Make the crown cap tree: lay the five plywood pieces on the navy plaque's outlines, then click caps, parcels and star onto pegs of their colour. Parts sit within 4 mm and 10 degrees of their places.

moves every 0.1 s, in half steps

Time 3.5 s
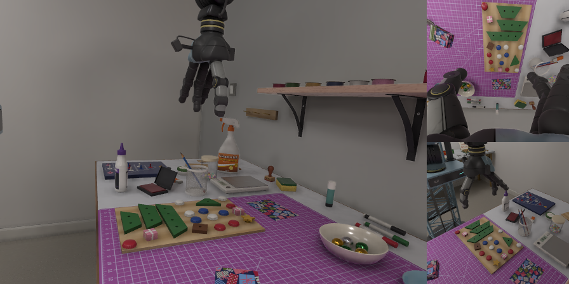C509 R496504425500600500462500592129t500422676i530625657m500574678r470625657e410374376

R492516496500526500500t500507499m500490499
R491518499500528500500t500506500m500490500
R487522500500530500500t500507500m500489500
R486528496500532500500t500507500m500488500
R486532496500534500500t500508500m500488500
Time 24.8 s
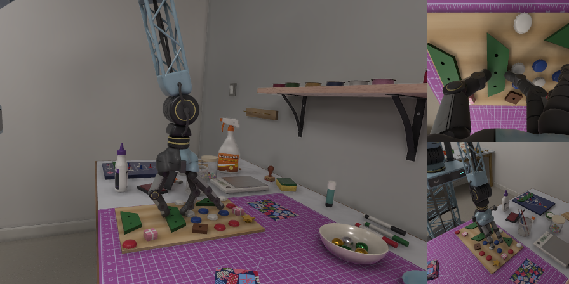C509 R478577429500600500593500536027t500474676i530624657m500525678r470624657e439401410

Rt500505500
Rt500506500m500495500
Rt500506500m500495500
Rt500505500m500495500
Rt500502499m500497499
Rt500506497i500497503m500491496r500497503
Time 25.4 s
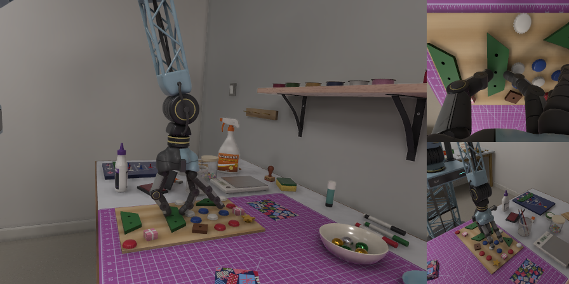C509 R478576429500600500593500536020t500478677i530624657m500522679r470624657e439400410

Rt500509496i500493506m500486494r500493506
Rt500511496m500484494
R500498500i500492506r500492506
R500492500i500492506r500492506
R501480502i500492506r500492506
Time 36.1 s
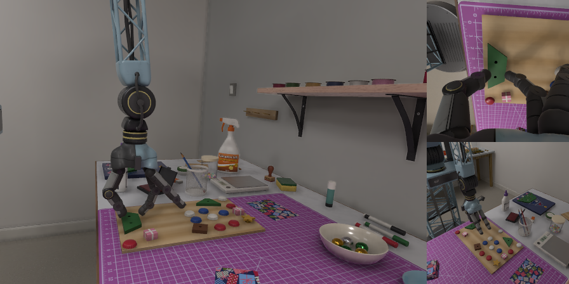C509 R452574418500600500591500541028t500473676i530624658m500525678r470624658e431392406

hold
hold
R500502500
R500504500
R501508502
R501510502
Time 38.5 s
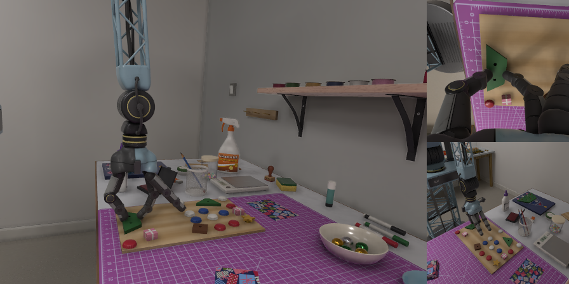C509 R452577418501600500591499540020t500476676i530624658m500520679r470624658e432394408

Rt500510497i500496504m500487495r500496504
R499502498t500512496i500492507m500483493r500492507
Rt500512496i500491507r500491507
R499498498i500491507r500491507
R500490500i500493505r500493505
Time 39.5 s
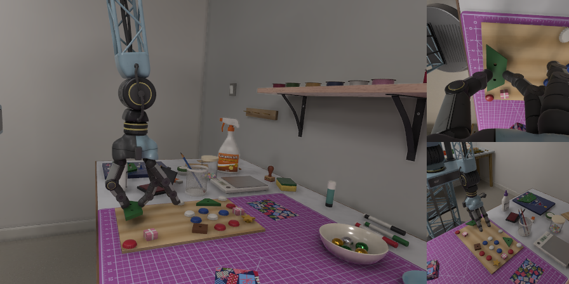C509 R452569421501600500592499540020t500477676i530606671m500520679r470606671e423387406

R499422553i500495503r500495503
R495420567501498502500i500494503r500494503
R490420577
R489424586
R485432594i500497501r500497501
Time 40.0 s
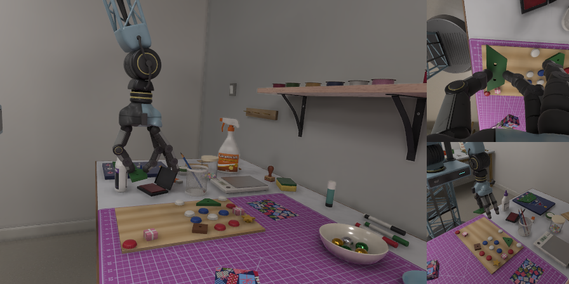C509 R450547438500600500591500541020t500477676i530599675m500520679r470599675e405377406

R485442600
R482450603i500497501r500497501
R480458606
R477466609500498500500
R475476609
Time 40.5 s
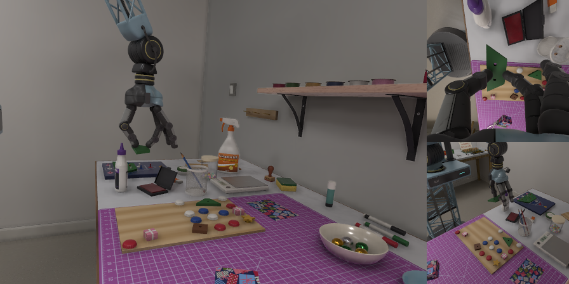C509 R445536461500600500591500541020t500477676i530595676m500520679r470595676e396375412

R474484612
R472494613
R472502613
R472510613
R471516611
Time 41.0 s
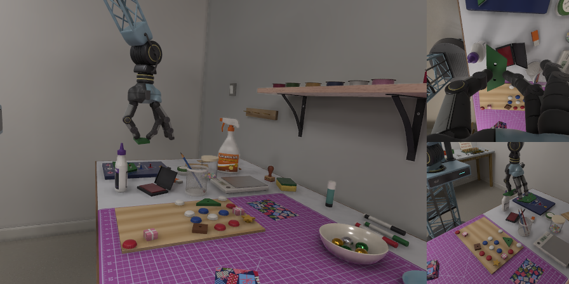C509 R438534492500600499591500542020t500477676i530595676m500520679r470595676e394381426

R471524609
R470530607
R472536606502498499500
R471542604
R472550600
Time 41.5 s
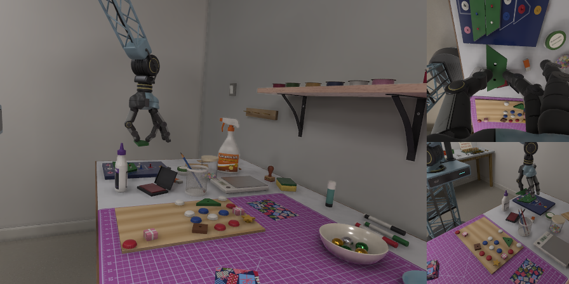C509 R430542519500600499590500543020t500477676i530595676m500520679r470595676e394393444

R473554597
R475560595
R476564592
R477568583
R479568577
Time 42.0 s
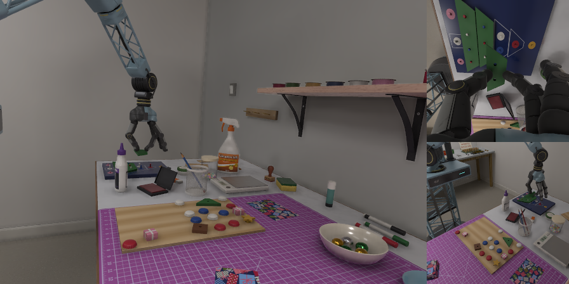C509 R424557542500600499590501543020t500477676i530595676m500520679r470595676e393410462

R484562560
R490554546502498499500
R495540529
R497526518
R498512507
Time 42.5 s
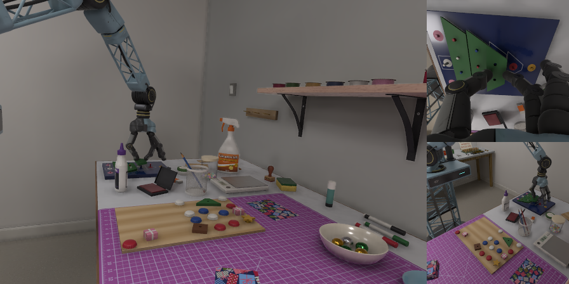C509 R421569553500600499590500543020t500477676i530595676m500520679r470595676e393423472

hold
R502500499
R502500499
hold
hold
R502502499500502500500
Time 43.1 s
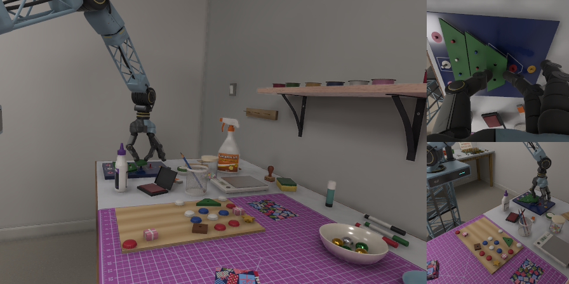C509 R421570554500600500590500543020t500477676i530595676m500520679r470595676e393424472

R504506499
R504508499
R502510499
R500512500
R500500500
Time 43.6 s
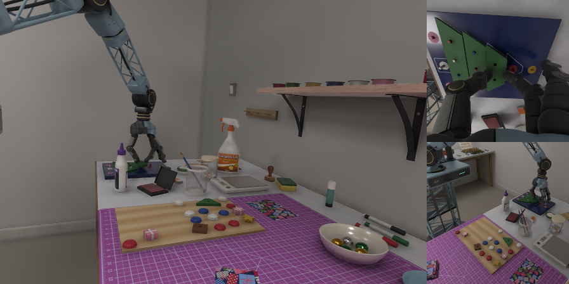C509 R421572554500600500591500543020t500477676i530595676m500520679r470595676e394425473

hold
hold
hold
hold
hold
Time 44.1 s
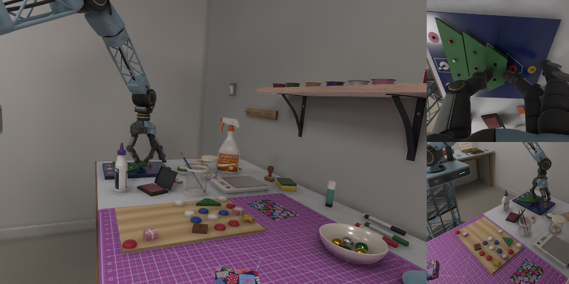C509 R421571554500600500591500543020t500477676i530595676m500520679r470595676e393425472

hold
R500496500
R500492500
R500490500
R499492498
hold
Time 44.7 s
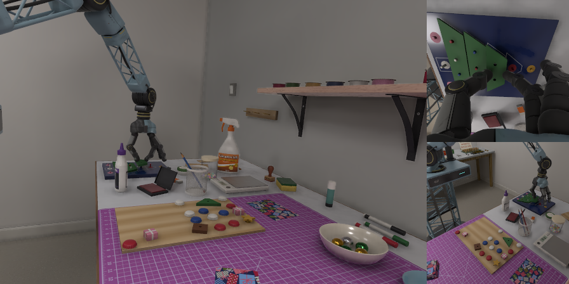C509 R421570554500600500591500542020t500477676i530595676m500520679r470595676e393424472

hold
R500498500
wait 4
R500502500
R500504500
R500508500
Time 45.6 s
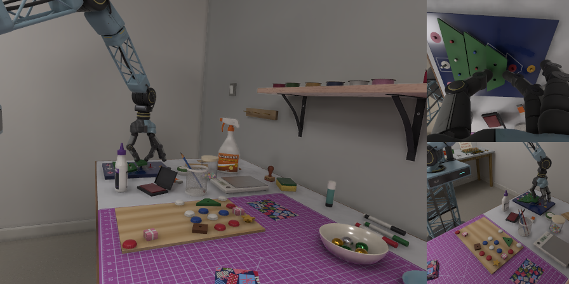C509 R421570554500600500591500542020t500477676i530595676m500520679r470595676e393424472

R499510498
R499512498
R500512500
R500512500
R500512500
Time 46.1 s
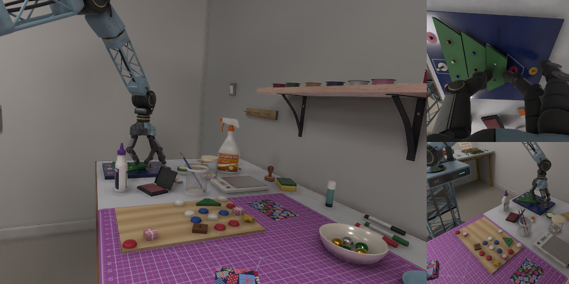C509 R421573554500600500591500543020t500477676i530595676m500520679r470595676e394426473

R500510500
R500510500
R502510499
hold
R500500500
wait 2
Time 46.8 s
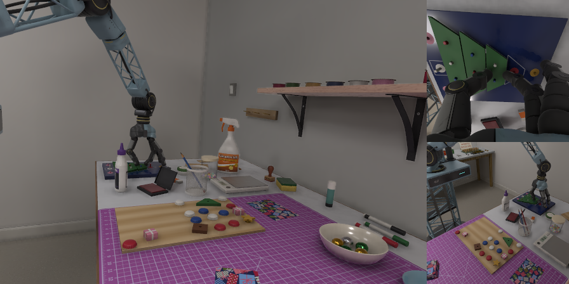C509 R421575554500600500591500542020t500477676i530595676m500520679r470595676e394427474

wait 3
Ri500499500
Rt500510497i500505498m500487495r500505498
Rt500503498i500518490m500496497r500516491
Rt500498499i500522487m500503499r500527483
Rt500496499i500524483m500504499
Rt500496500i500515489m500505500r500515489
Ri500510492r500506494
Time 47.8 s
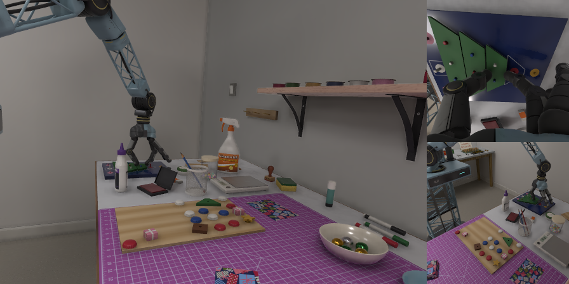C509 R421575554500600500591500542025t500475675i530621660m500523678r470622660e394427474

Ri500504497m500501501
R499498498t500497500
R501492497t500497501r500505496
R503482497t500496501r500505496
R511466494t500498501
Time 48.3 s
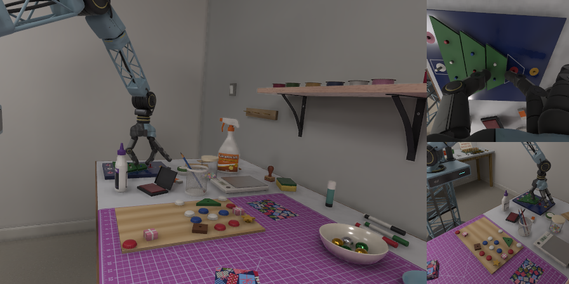C509 R421574553500600500591500542029t500473676i530625657m500525679r470622659e394426473

R522452491500502500500t500500501
R540442480500512500500t500501500
R557438468500522500500
R570434458500532500500
R578434449500540500500
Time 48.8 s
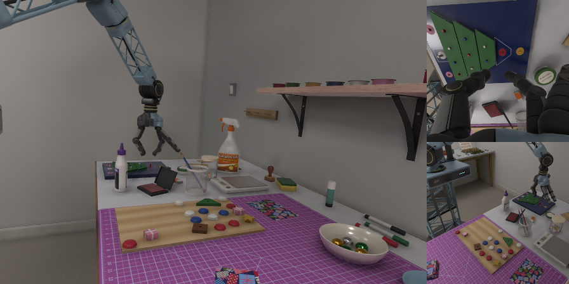C509 R432560548500600500595500530029t500473676i530625657m500525679r470625657e396417466

R584440441500546500500
R584446436500546500500
R585450432500546500500
R584454428498544501500
R584460424498544501500
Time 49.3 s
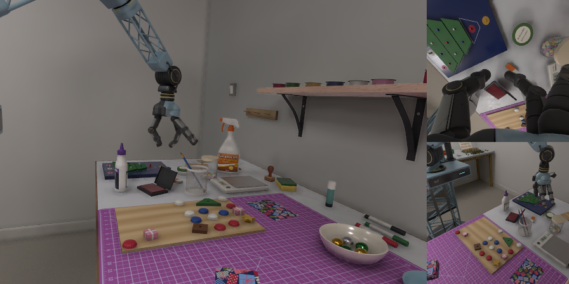C509 R453546532500600501600500491028t500473676i530625657m500525679r470625657e401407456

R581466420498544501500
R580470417500546500500
R579474415500546500500
R578482413500546500500
R578490411498544501500
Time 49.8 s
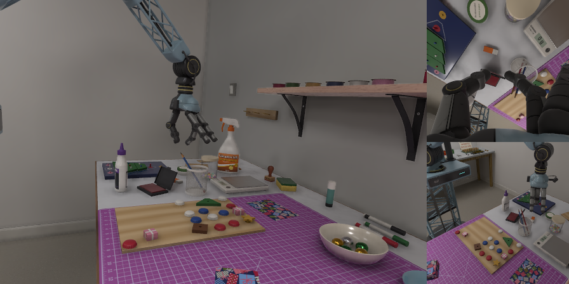C509 R471539513500600501590500457028t500473676i530625657m500525679r470625657e406401447

R575496408497544499500
R570502405499546498500
R566514402499546498500
R562526401500546500500
R556540403498544501500
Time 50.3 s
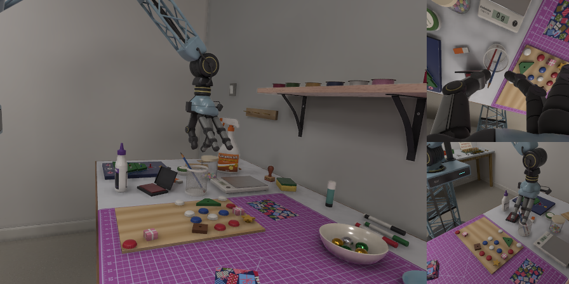C509 R491541488500600500563500423028t500473676i530625657m500525679r470625657e413400441

R549550406500544500500
R539566413500544500500
R532578418499546498500
R519586430497544499500
R509586444499540498500
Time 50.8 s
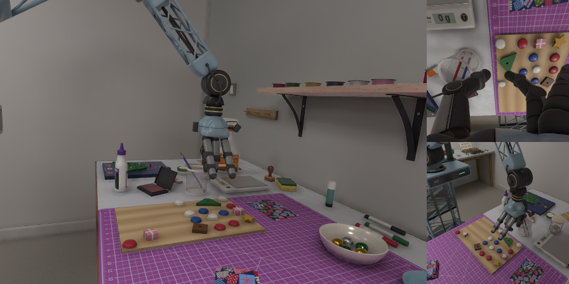C509 R500558467500600500529500404028t500473676i530625657m500525679r470625657e423407441

R501578460499530498500
R499568473500518500500
R497548484500508500500
R499530492
R499512496
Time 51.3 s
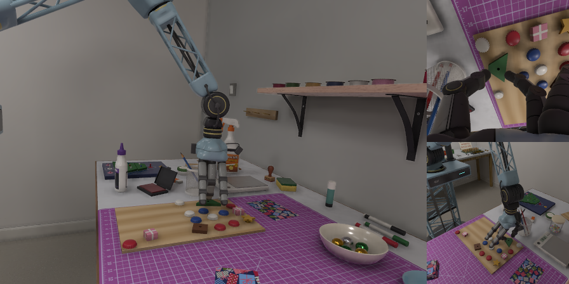C509 R500573460500600500514500401028t500473676i530625657m500525679r470625657e429415443

R500504500
hold
hold
hold
R498502501
R497508499
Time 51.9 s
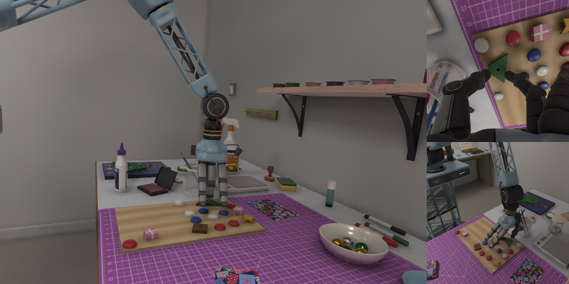C509 R500574460500600500514500401028t500473676i530625657m500525679r470625657e430415443

R497512499
R500512500
R500512500
R500512500
R499512498
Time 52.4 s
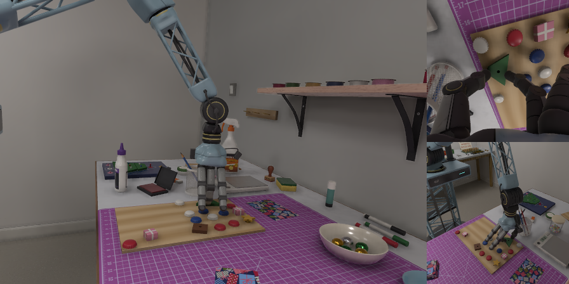C509 R500577460500600500514500401028t500473676i530625657m500525678r470625657e431417443

R500500500
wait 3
Rm500500499
hold
Rt500502500m500499500
Rt500505500m500496500
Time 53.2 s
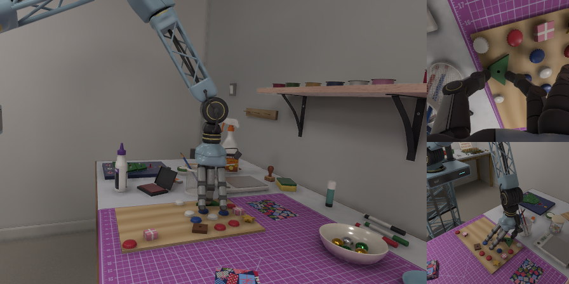C509 R500577460500600500514500401028t500473676i530625657m500524678r470625657e431417443

hold
Rt500506500m500495500
Rt500506500m500495500
Rt500506500m500499500
R500502500t500501499m500498499
Rt500504498i500499501m500493497r500499501
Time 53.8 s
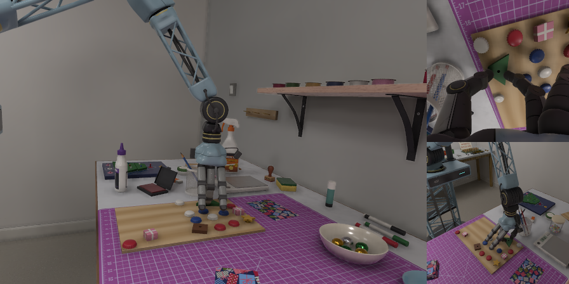C509 R500577460500600500514500401020t500479676i530625657m500523679r470625657e431417443

Rt500508497i500495504m500487496r500495504
Rt500510496i500491508m500483494r500492506
Rr500492506
R500498500i500492506r500492506
R500492500i500492506r500492506
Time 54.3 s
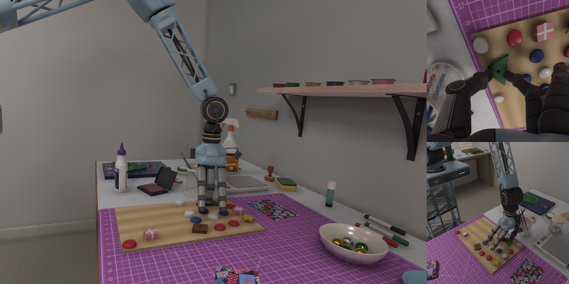C509 R500576460500600500514500401020t500478676i530614666m500522678r470615665e431417443

R500482500i500492506r500492505
R500474500i500492505r500492505
R499462504500496500500i500495503r500492505
R500452506500492500500i500498501r500492505
R497440511500476500500i500496502r500492505
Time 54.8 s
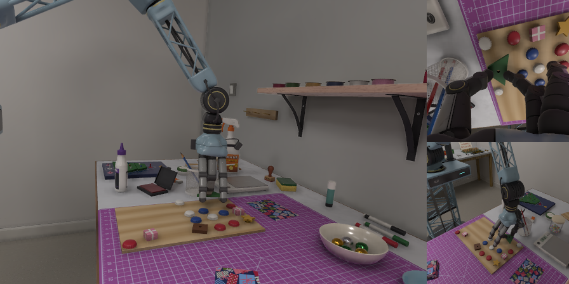C509 R500568461500600500518500402020t500478676i530606671m500522678r470603672e428412442

R497430516500456500500i500495503r500492504
R493424523500436500500
R490422528500424500500i500496502
R484424533498416501500r500497501
R481426538499414503500
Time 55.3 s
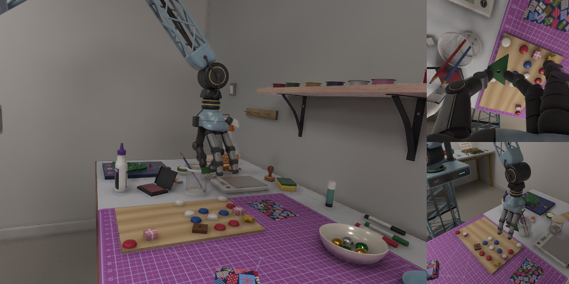C509 R497549468501600500571499429020t500478676i530600674m500522678r470595676e422401434

R475430546501414502500i500498501
R472436549501414502500
R466444558500414500500
R461454561500416500500
R456462565501416502500
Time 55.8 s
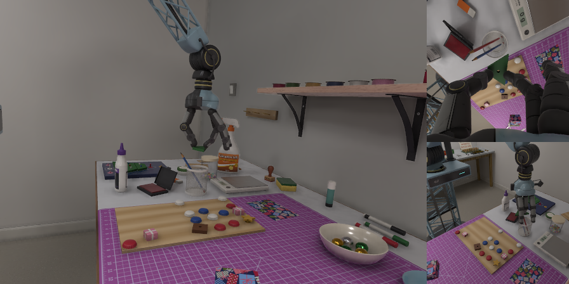C509 R489535481501600500600499496020t500478676i530598675m500522678r470594676e417393428

R454470564499414503500
R453476568501414502500
R451484569501414502500
R449492570500416500500
R449500570500414500500
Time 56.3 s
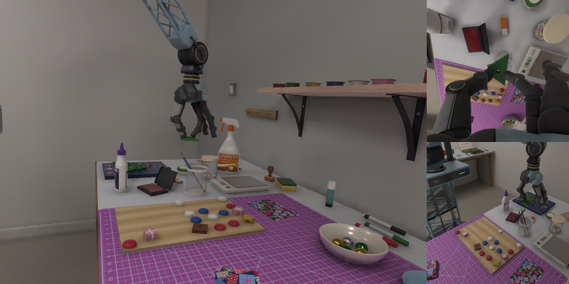C509 R478530496500600500580500560020t500478676i530598675m500522678r470594676e416392427

R447506570501414502500
R449510568501414502500
R448516566501416502500
R449520568500416500500
R448524566500414500500
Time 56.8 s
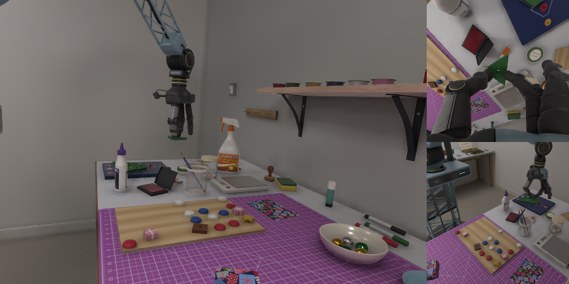C509 R465533513500600499518501598020t500478676i530598675m500522678r470594676e419397432

R450526565503414501500
R449528563503414501500
R451532563501416502500
R449536563500414500500
R451540561502414499500
